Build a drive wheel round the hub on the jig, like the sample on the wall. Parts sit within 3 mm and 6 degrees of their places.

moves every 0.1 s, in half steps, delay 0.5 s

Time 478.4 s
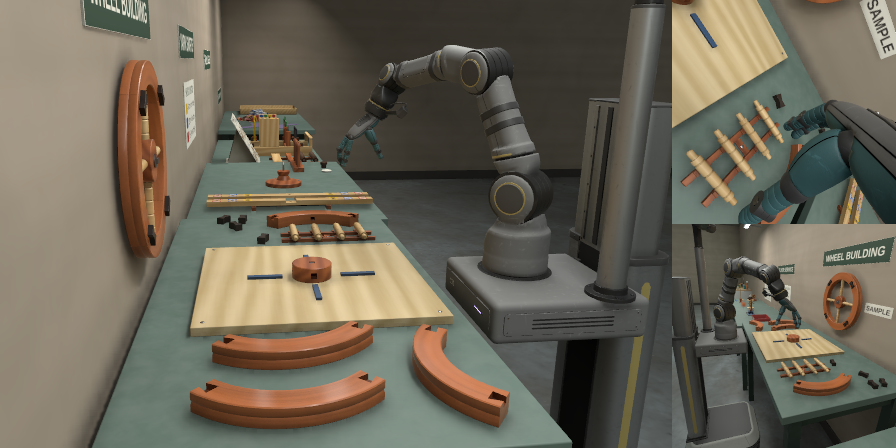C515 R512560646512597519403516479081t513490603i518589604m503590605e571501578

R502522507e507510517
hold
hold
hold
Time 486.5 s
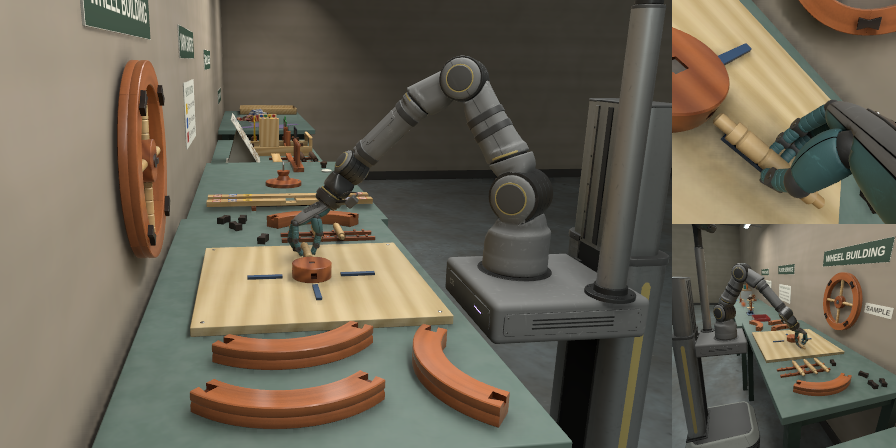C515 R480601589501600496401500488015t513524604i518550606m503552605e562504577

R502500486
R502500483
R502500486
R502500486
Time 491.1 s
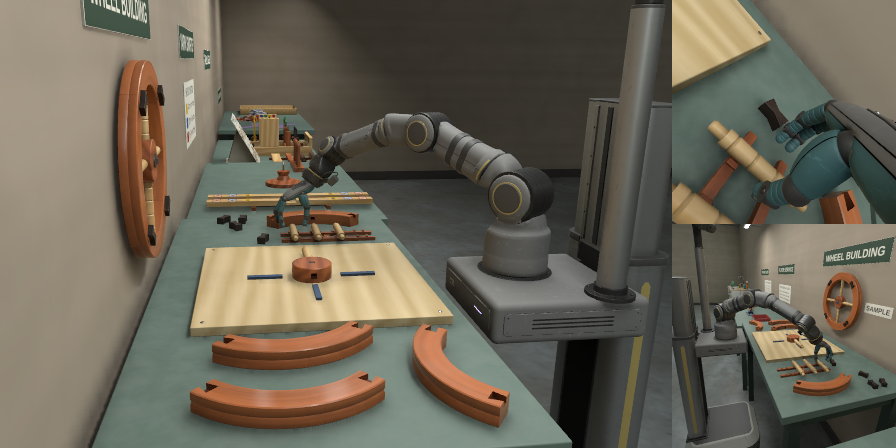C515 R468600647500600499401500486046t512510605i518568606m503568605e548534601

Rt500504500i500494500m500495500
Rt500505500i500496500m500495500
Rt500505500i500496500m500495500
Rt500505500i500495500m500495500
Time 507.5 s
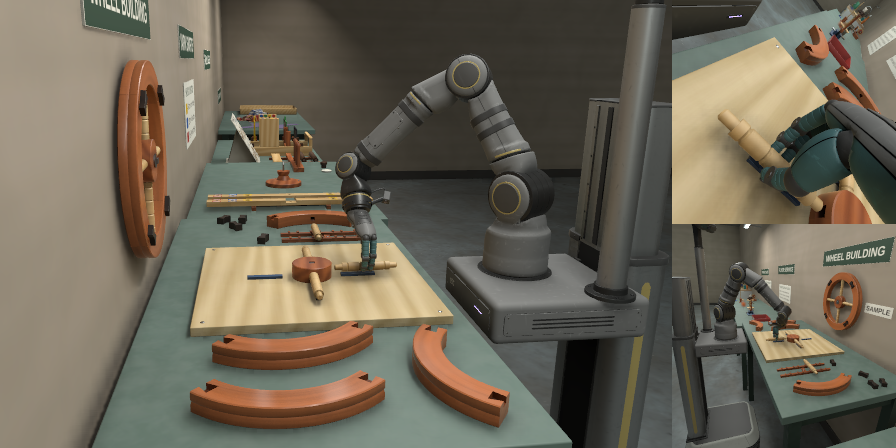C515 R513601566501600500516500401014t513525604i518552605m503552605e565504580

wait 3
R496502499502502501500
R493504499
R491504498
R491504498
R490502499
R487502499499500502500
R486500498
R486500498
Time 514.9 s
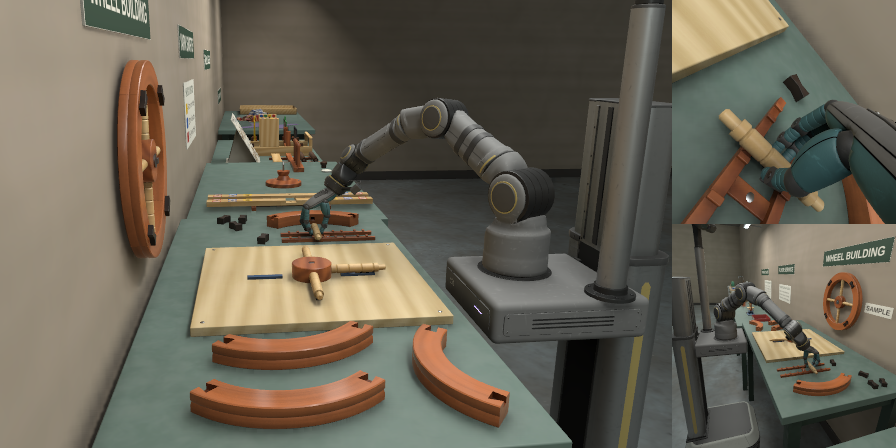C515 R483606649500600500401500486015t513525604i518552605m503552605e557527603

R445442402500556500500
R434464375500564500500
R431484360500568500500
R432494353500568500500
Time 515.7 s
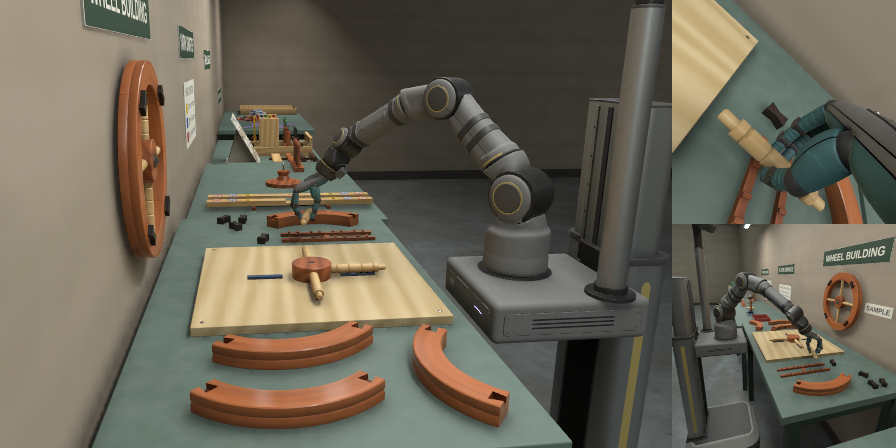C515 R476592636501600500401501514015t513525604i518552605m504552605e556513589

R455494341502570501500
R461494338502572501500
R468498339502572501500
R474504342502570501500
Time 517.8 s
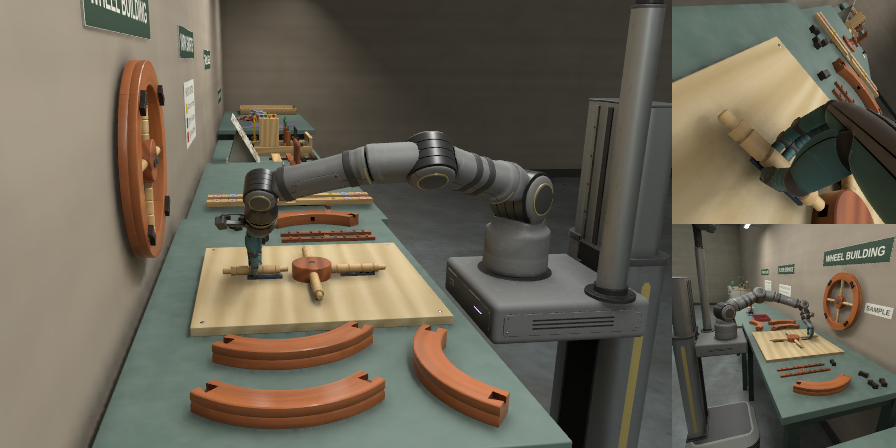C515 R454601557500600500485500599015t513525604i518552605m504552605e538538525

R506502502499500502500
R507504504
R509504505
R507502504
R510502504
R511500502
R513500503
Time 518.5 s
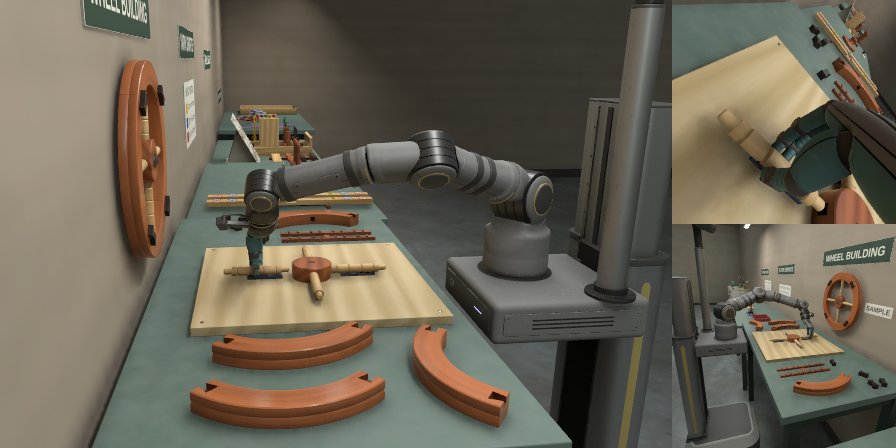C515 R455602557500600500485500599015t513525604i518552605m504552605e538538524

R513500503
R514500505
R516500503
R516500503
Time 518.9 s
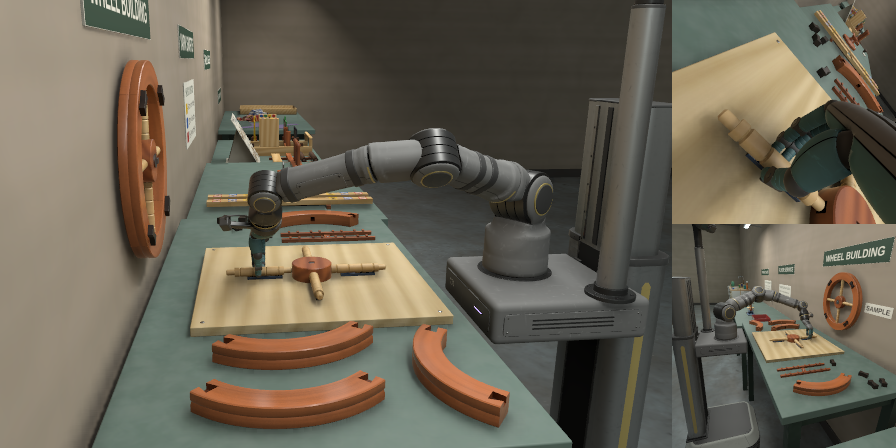C515 R456602558499600499485500599015t513525604i518552605m504552605e539537523

R514500502
hold
hold
hold
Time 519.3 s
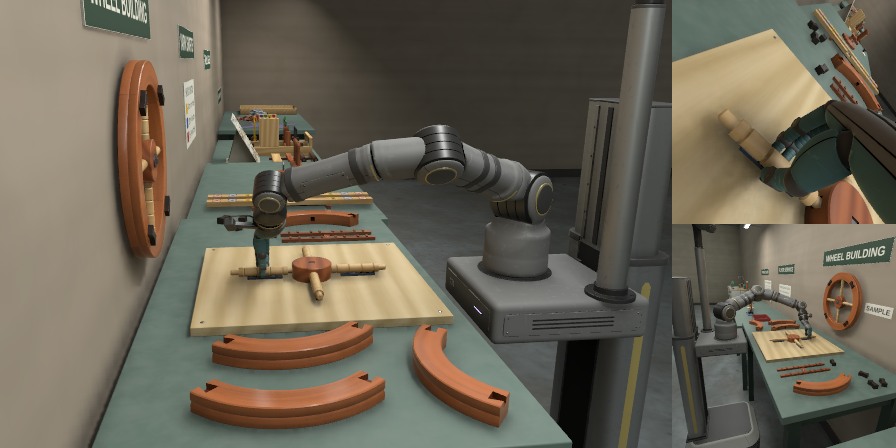C515 R459602558499600499485500599015t513525604i518552605m504552605e541536522

hold
hold
hold
R502502504
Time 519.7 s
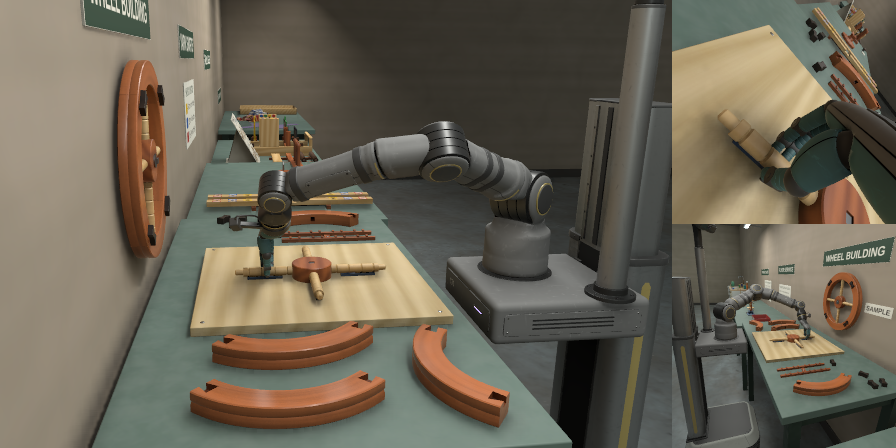C515 R461602558499600499485500599015t513525604i518552605m504552605e542534521

hold
Rt502511497i499492497m500496499
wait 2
R500502503t501506499i500496499m500498500
Rt500501500i501500500m500500499
Rt500499500i500501500m500501500
Rt500499500i500502500m500502500
Rt500498500i500502500m500503500
R502496501502500501500t500497500i500503500m500503500
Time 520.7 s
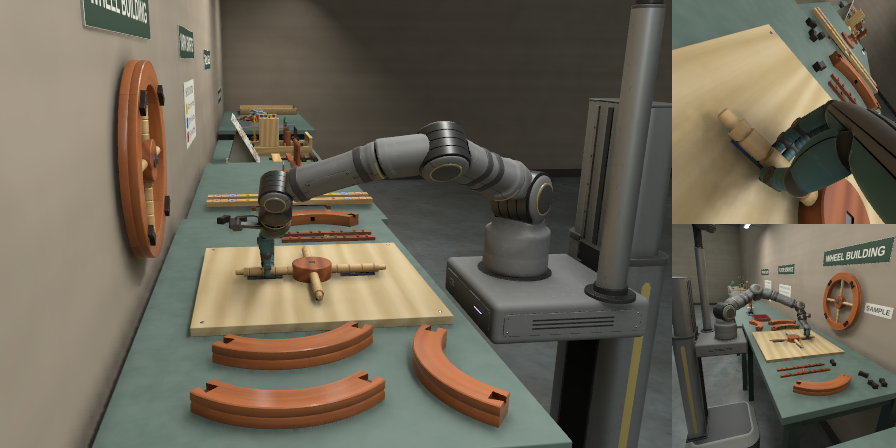C515 R461602559499600499485500599014t514525604i518551605m504552605e543534521

R501472498502498501500t499493500i500509500m500509500
R504444493500492500500t499488500i500514500m500513500
R519426463500478500500t499484500i500517500m500516500
R538426429500464500500t500482500i500518500m500518500
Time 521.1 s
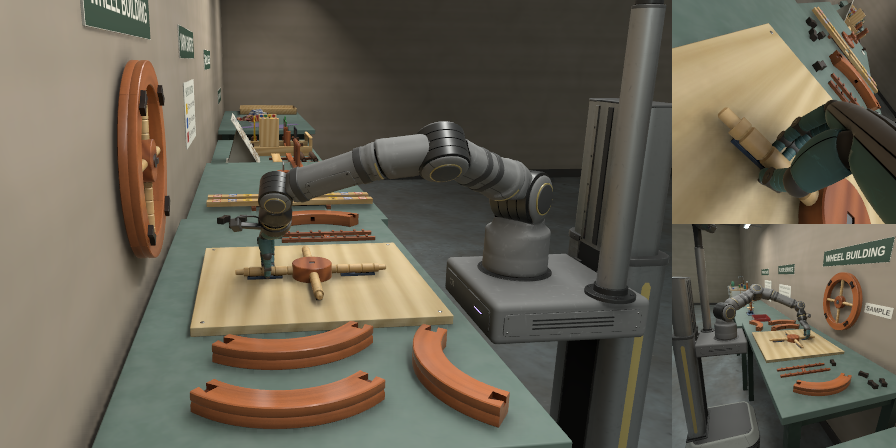C515 R461603559499600499485500599017t514523605i518552605m504553605e542534521

R558444391500452500500t500488500
R572466369500444500500e614438461
R581486361501442498500
R587496358501440498500
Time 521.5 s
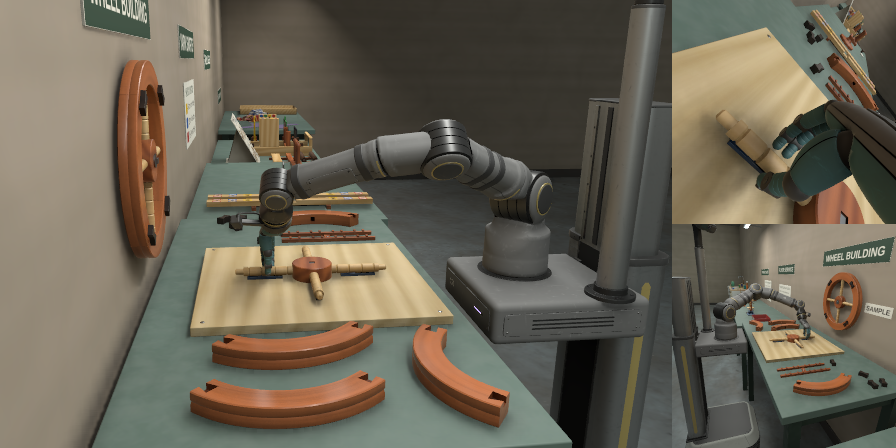C515 R461599559499600500484500599032t513516605i518561605m504561605e544532521

R593500361501442498500
R594500362500442500500
R597500364498442499500
R600500367498442499500
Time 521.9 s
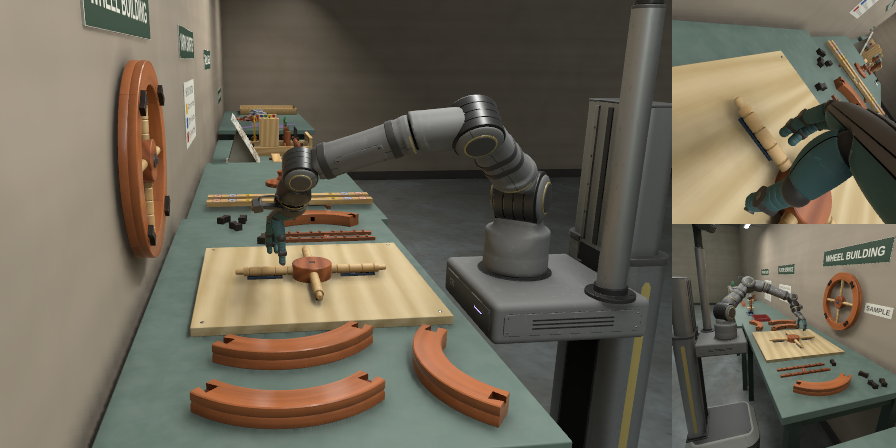C515 R469589544499600500461500592066t513500605i518579605m504579605e558521516

R605500371500440497500
R609500372501440498500
R611500374501440498500
R612500378500442500500
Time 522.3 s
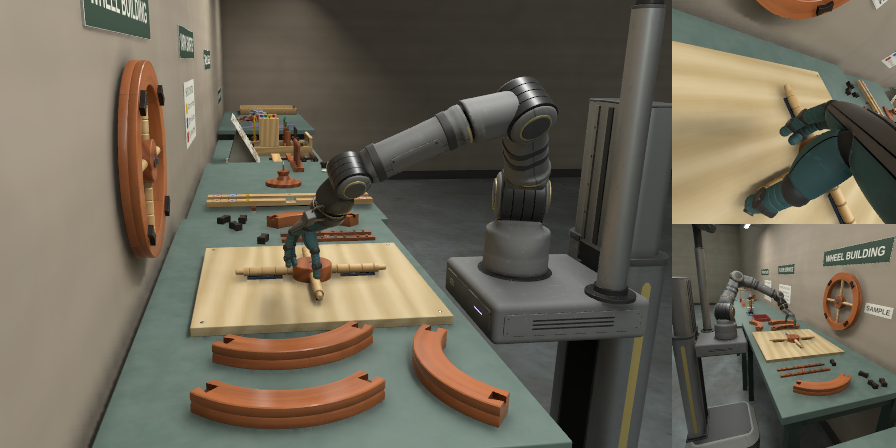C515 R484589521499600500433499574067t513499605i518579605m504579605e577514513

R615502380498442499500
R616506386498442499500
R611518398498446499500e527490521
R596534414500452500500e512494511
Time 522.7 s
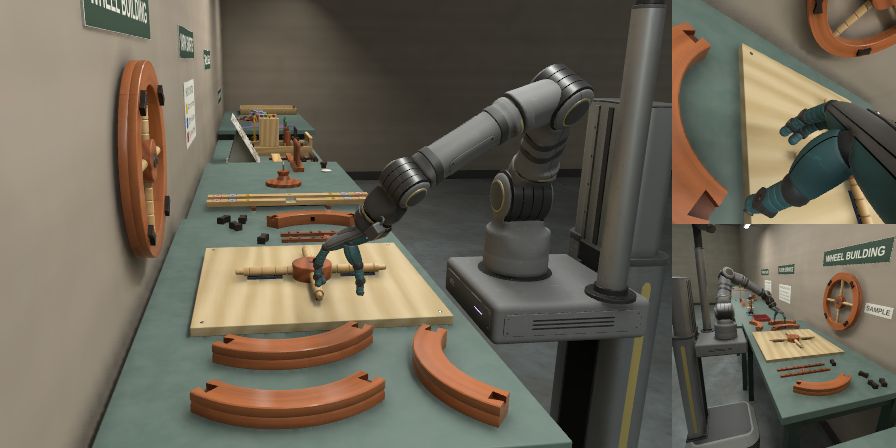C515 R501589499499600500412499547067t513499605i518579605m504579605e591509517

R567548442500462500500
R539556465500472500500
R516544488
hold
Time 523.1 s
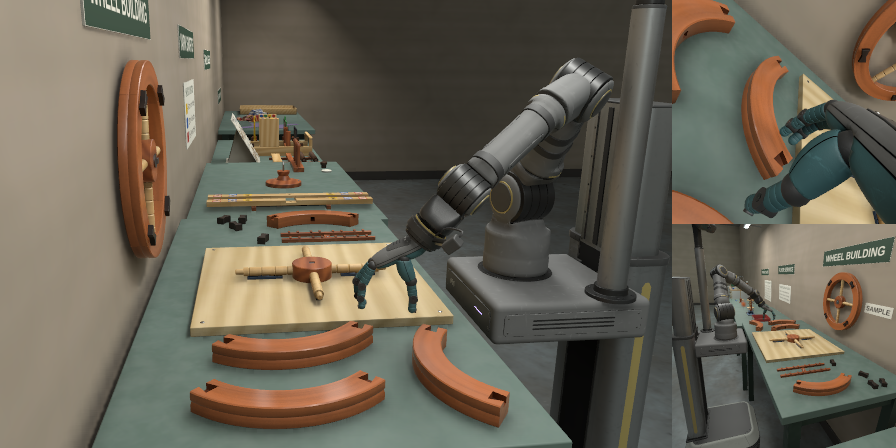C515 R520589478499600500401499516067t513499605i518579605m504579605e600506522

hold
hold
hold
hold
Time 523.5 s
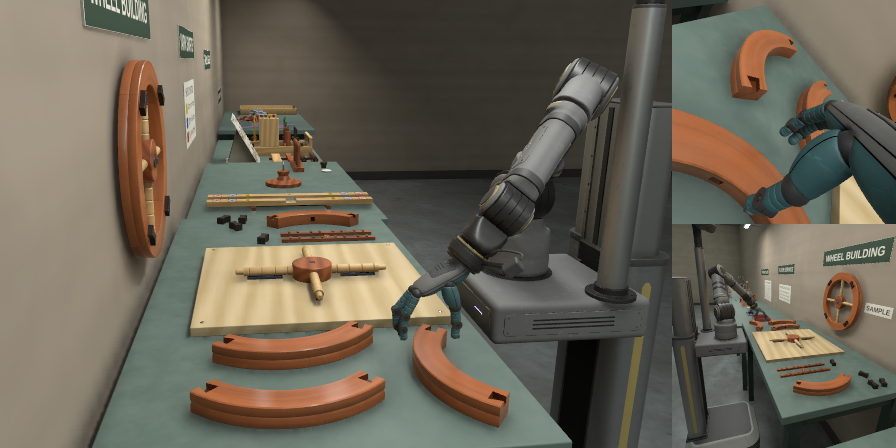C515 R533596467499600500400499492067t513499605i518579605m504579605e602507522

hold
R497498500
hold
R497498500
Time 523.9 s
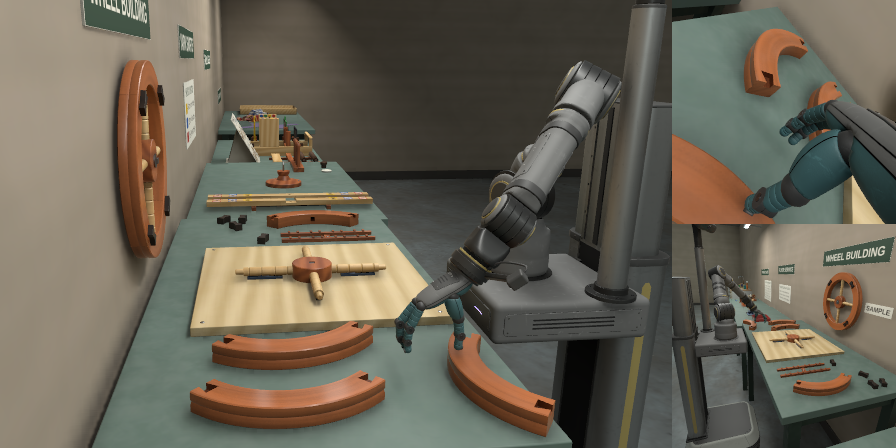C515 R534599466499600500401499489067t513499605i518579605m504579605e603508520

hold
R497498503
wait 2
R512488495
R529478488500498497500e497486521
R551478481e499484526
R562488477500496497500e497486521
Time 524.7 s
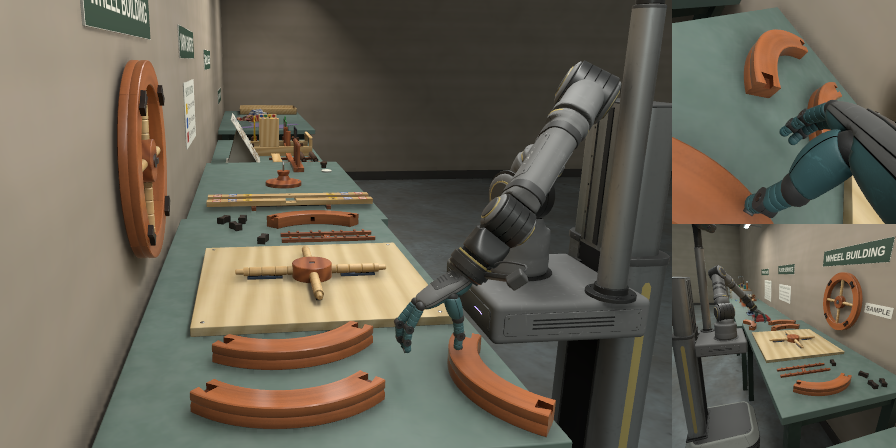C515 R534599466499600500401499489067t513499605i518579605m504579605e603508520

R558506476e505498507
R546516481e504504495
R526518491500498500500e504506493
R511510496
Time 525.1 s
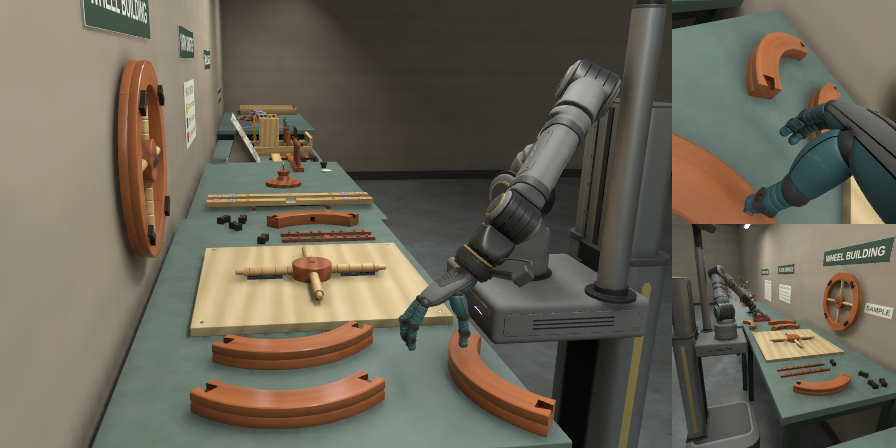C515 R536597465499600500401499488067t513499605i518579605m504579605e603507521

hold
hold
hold
R499518502t500504500i500495500m500494500e496506489
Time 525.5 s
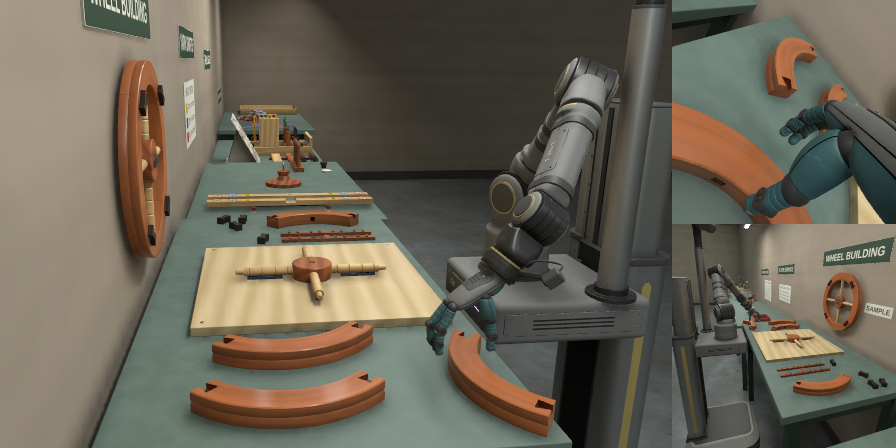C515 R545598461500600500401500487067t513499605i518579605m504579605e603506524

R500536500t500509500i500489500m500489500e497514479
R499540502t500510500i500488500m500488500e497516476
R500530500t500510500i500488500m500488500e500512482
R499514502t500509500m500490500e501506490
Rt500509500i500495500m500495500e500504494
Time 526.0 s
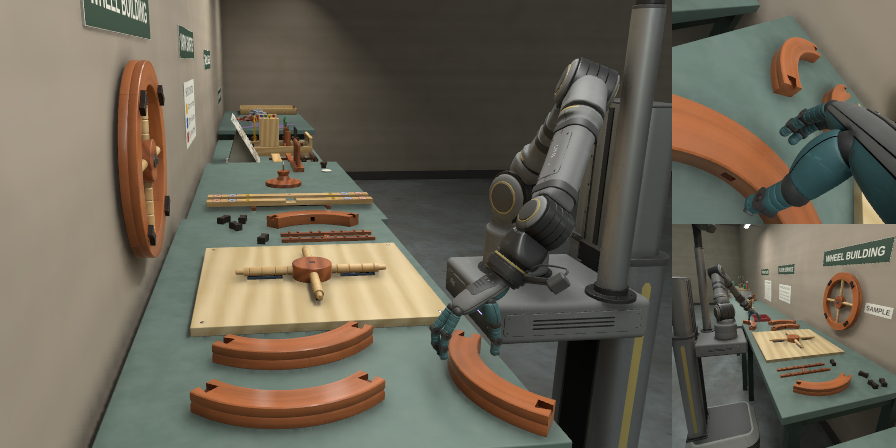C515 R546599461500600500401500486067t513499605i518579605m504579605e603506523

Rt500504499i499495499m500498499
R499502502t501518497i499487497m500494498
Rt502530492i499479494m500489496
Rt503533490i499478493m500488496
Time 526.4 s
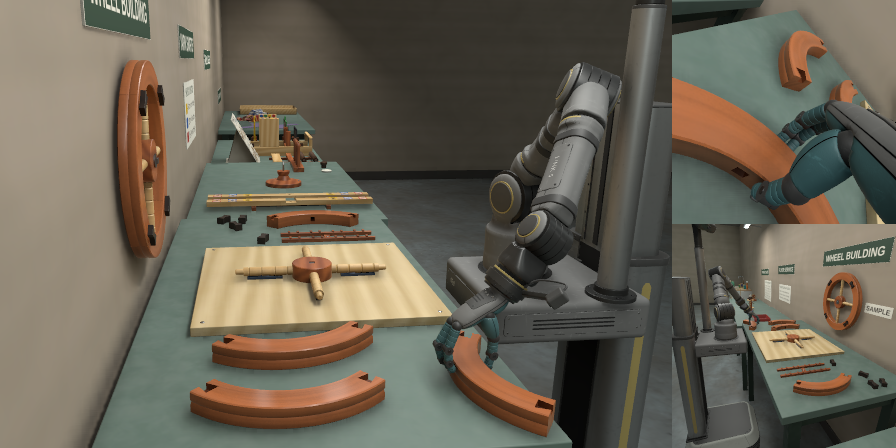C515 R546604460500600500401500486043t513510605i518565606m504565605e603508520

Rt503535489i499476493m500486496
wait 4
R499474504
R496444505500498500500
R482410505500486500500
R460392510500468500500t503533490m501487497
R421402521500450500500t502532491i501477494
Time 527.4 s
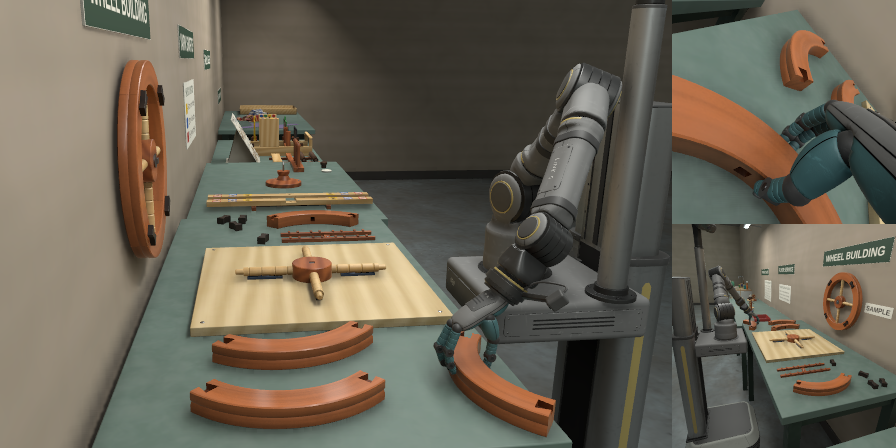C515 R546605460500600500401500486039t512512605i517563605m503563605e603508520

R388422534500440500500t502531491i501478494m501488497
R373452545500438500500t502530492i500479495
R375472552500440500500t501528493i499481495m500489497
R383484557499444502500t501526493i499482495m500490497
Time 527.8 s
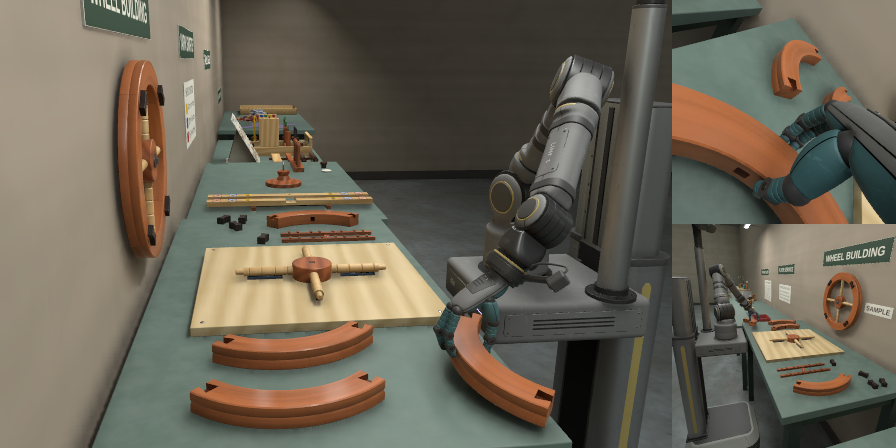C515 R545596461500600500402500482039t513512605i516563605m503563605e601505524

R394490564499446502500t501525494i499483495
R398492568499448502500t502524495i499484496m500491498
R402496579499448502500t503530493i499482495m500490498
R401496592499444502500t503533491i499480494m500489497
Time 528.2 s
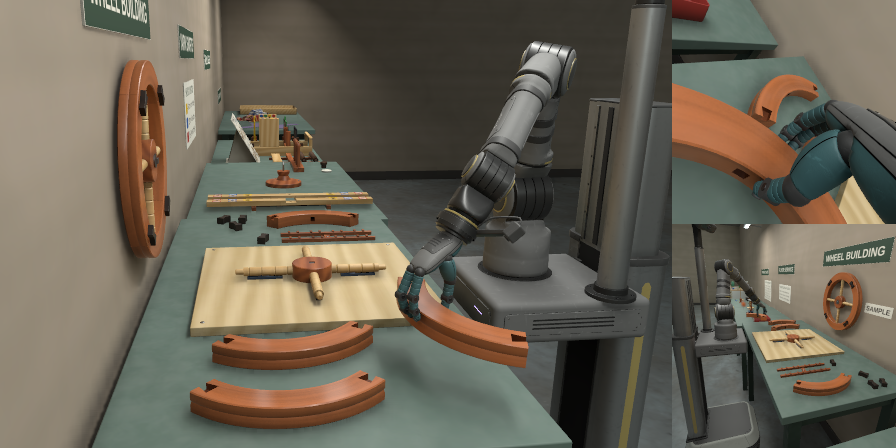C515 R529584466501600500412501452039t513511605i518562606m504563605e590498536

R401496607499438502500i499479494
R403496623499432502500
R410502634499430502500
R422516641497428500500
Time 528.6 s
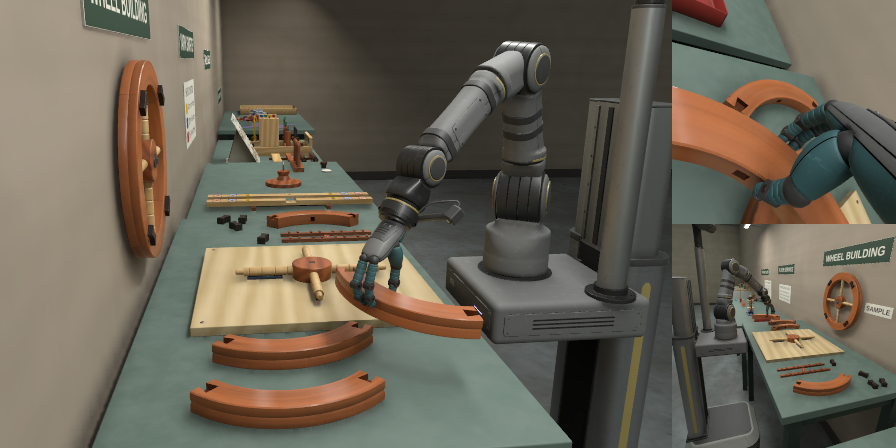C515 R512583475501600501431501428039t512511604i518562605m503563605e580498541

R438536632499432502500
R459564602499444502500
R479582564500460500500
R492582530500478500500
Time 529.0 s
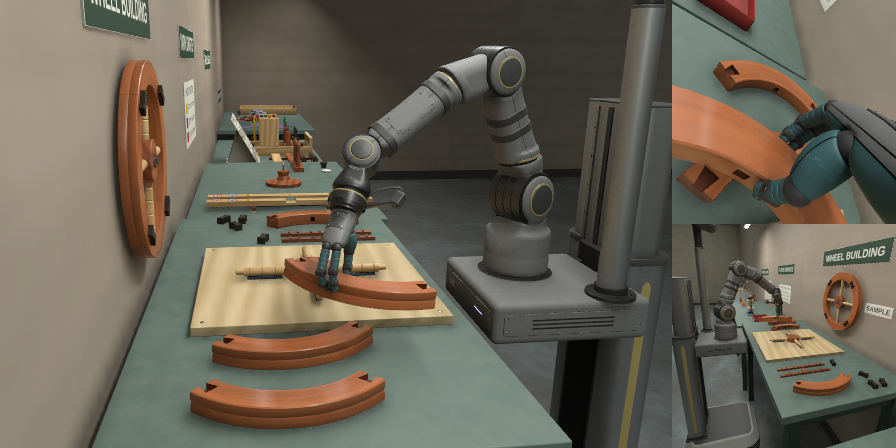C515 R496583492500600501459501409039t512511605i517562605m503562605e569499545

R498566511
R499538504t503532491i500480494
hold
hold
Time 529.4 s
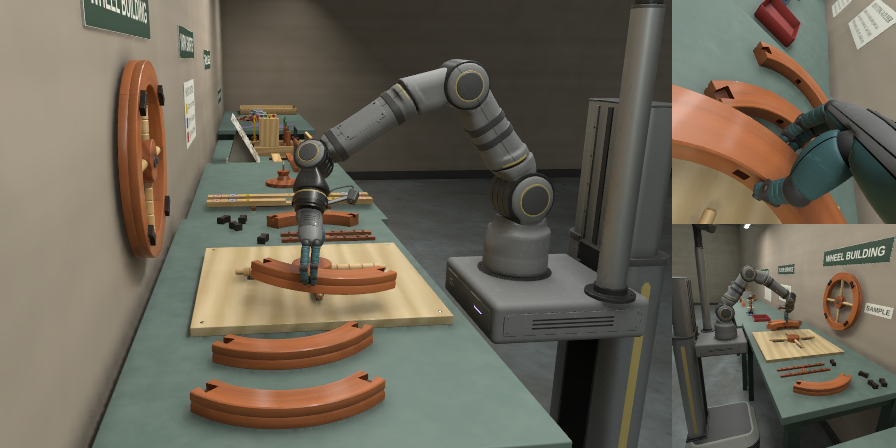C515 R486590512500600500495500400039t512511605i517562605m503562605e555506549

R500500500
hold
Rt503531492
R499500502500498500500
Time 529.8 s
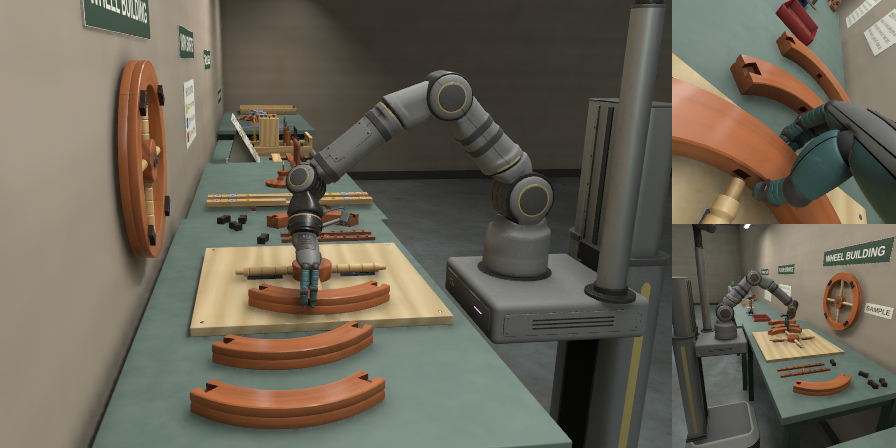C515 R485600515500600499501499400039t512511604i517562605m503562605e547511550

R497500500
R496500505
R496500510500498500500
R498500514
R498500517
R500500518
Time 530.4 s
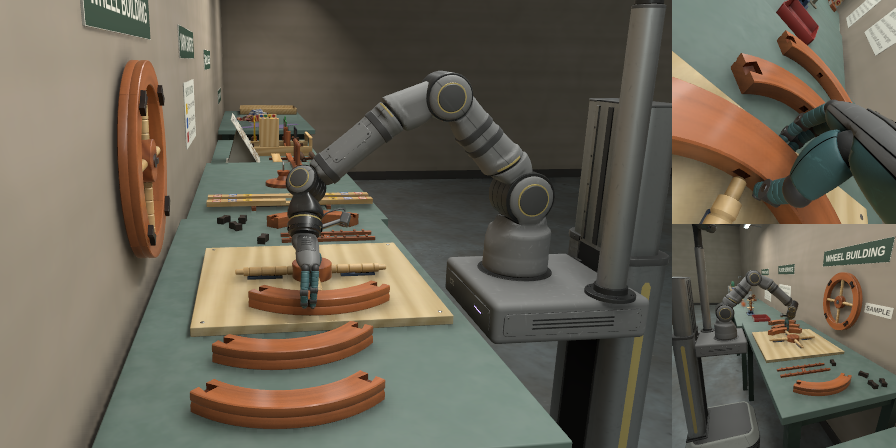C515 R485600514500600500502500400039t512511604i518562605m503562605e547511550

R500500518
R500500516
R500500516
hold
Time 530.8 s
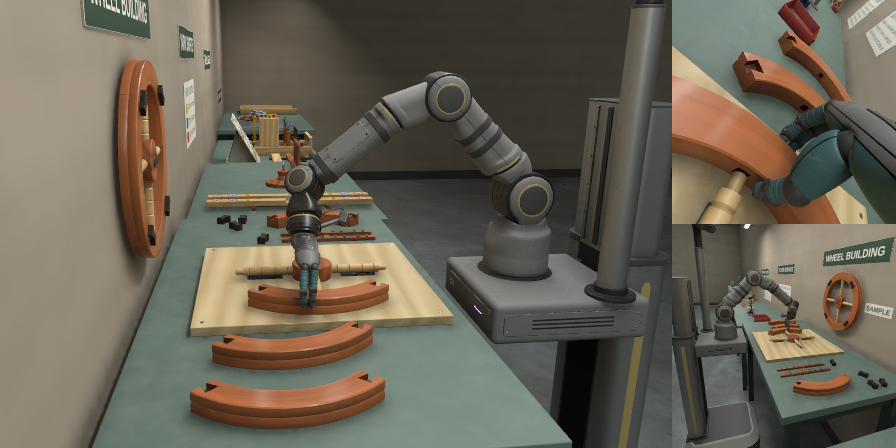C515 R485600516500600500503500400039t513511605i518562605m503562605e547512550

hold
R499500504
hold
hold
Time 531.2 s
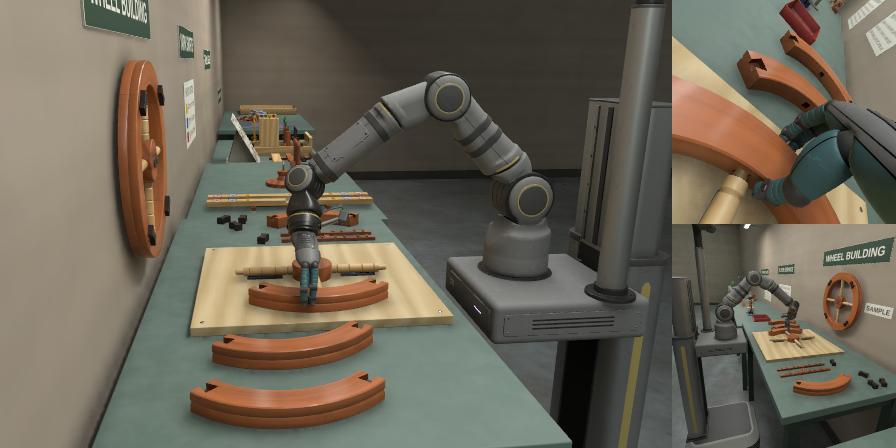C515 R485600518500600500503500400039t513511605i518562605m503562605e547511551

hold
R500502500t501519497i500488497m500494498
Rt500503500i500498500m500499500
Rt500499500i500501500m500501500
Rt500499500i500502500m500502500
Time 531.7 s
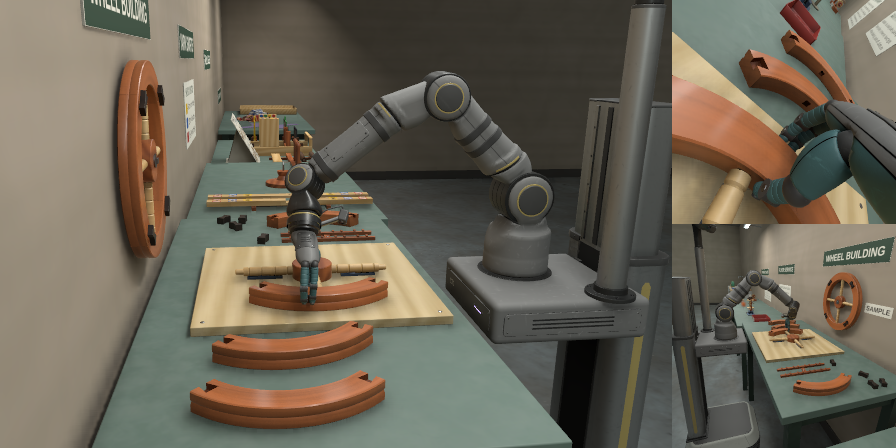C515 R485600519500600500503500400039t512511605i518562605m503562605e547511551

Rt500499500i500502500m500502500
R500498500t500498500i500502500m500503500
R498474499t500495500i500507500m500507500
R497448492500498500500t500492500i500512500m500512500e518486492
R492432461500496500500t500492500i500513500m500512500e517490480
R488436420500492500500t500495500
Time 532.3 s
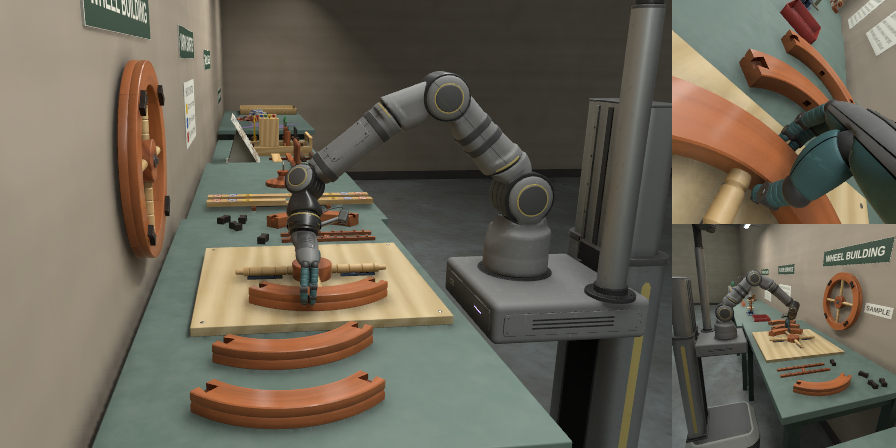C515 R485601519500600500503500400044t512508605i518564605m503564605e547511551

R482456381500490500500
R476476357500490500500
R475492346498490499500t501501500
R475504343498490499500
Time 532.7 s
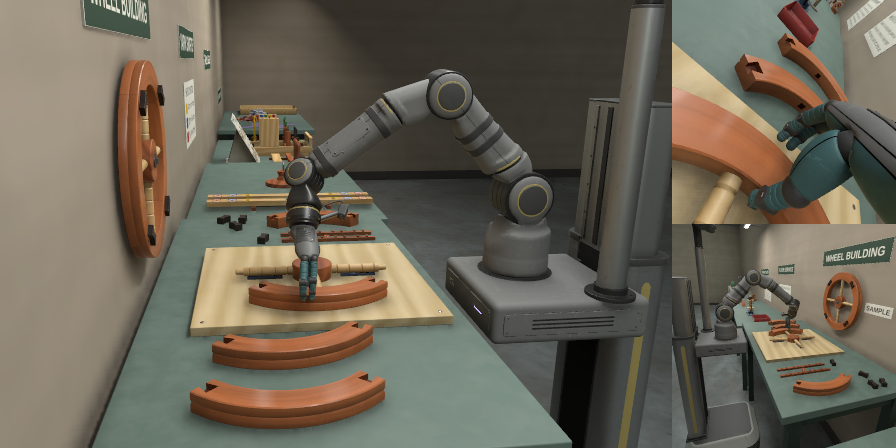C515 R485596519500600500503500400059t512502605i518573606m503574606e548510551

R476520357498490499500
R480536377500490500500
R486550416
R491556452499496502500
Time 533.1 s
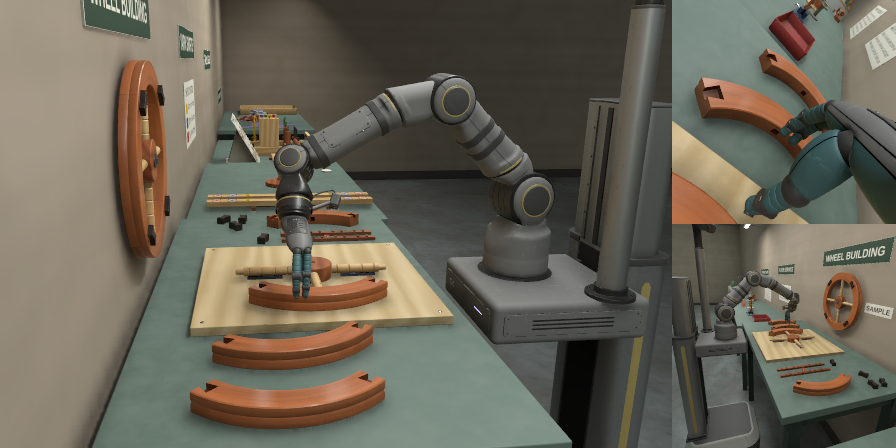C515 R482589500500600500508500400068t512499605i518579606m503579605e547512545

R497542482
R498524496
hold
hold
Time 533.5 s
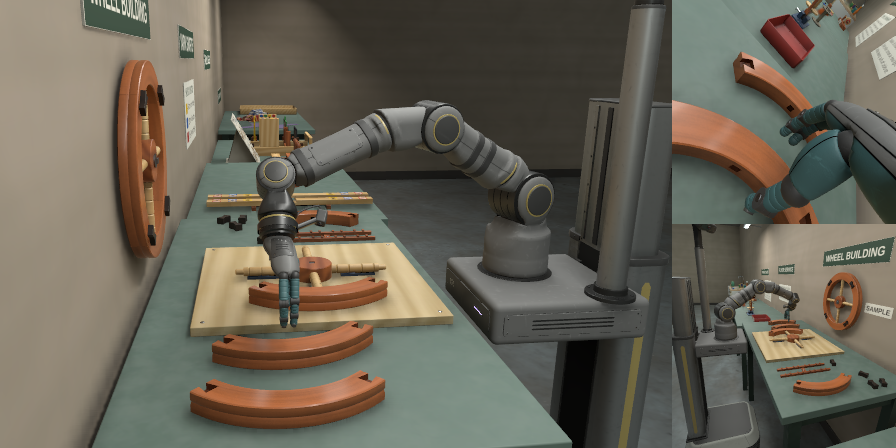C515 R478592477501600501514501401067t513500605i518579606m503579605e540524535

hold
hold
hold
hold
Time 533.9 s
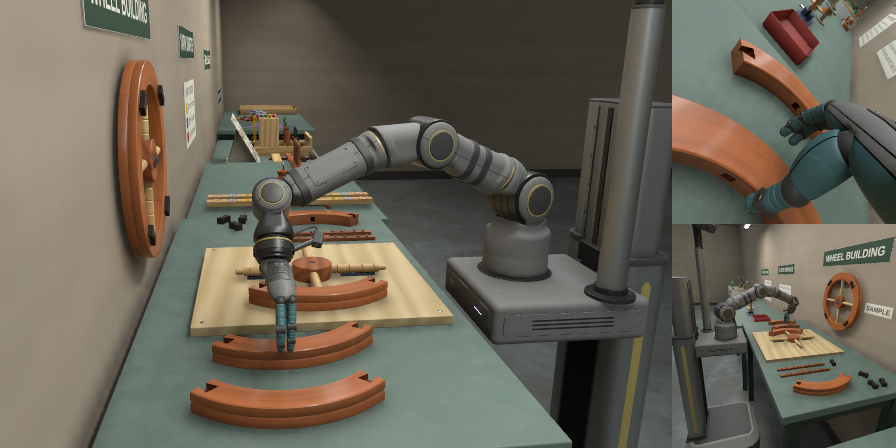C515 R477599472500600500515500401067t513500605i518579606m503579605e538531531

hold
R502498501
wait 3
R500516503t500502500i500498500m501497500
R500532503t500508500i500493500m501492500
R500538503t500511500i500489500m500488500
R499528502t500511500i500489500m500488500
Rt500510500i500489500m500488500
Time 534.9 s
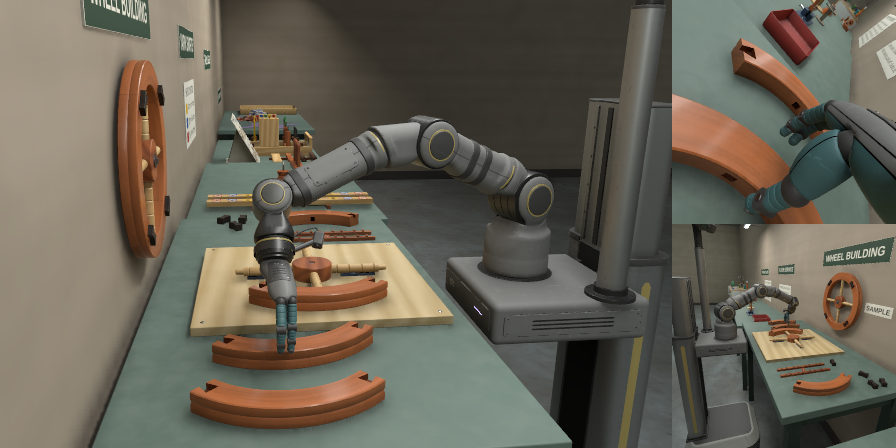C515 R478599472500600500515500401067t513500605i518579606m503579605e538531531

R499504502t500506500i500493500m500495500
Rt500497500i500494500m500500499
Rt500511498i500493498m500496498
Rt501526494i499485496m500491497
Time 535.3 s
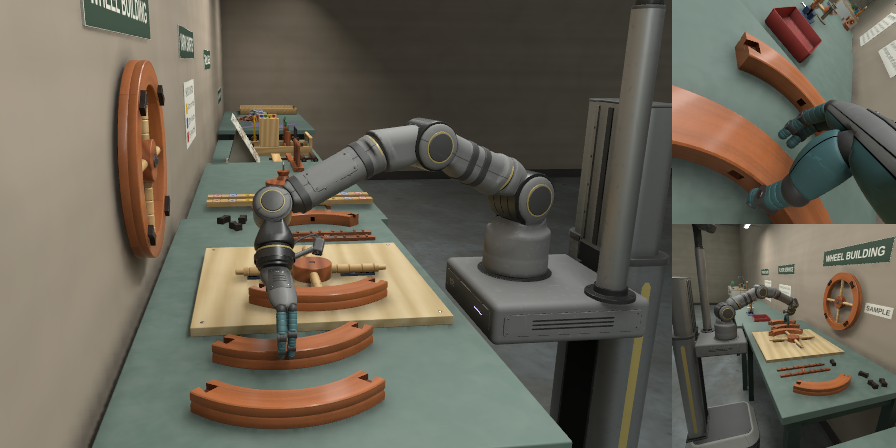C515 R478603472500600500515500401054t513506605i518573606m504572605e537532531

R500500503t503537489i499479494m500488497
hold
Rt503536489i499477494m501486497
Ri499477493
Ri500477493
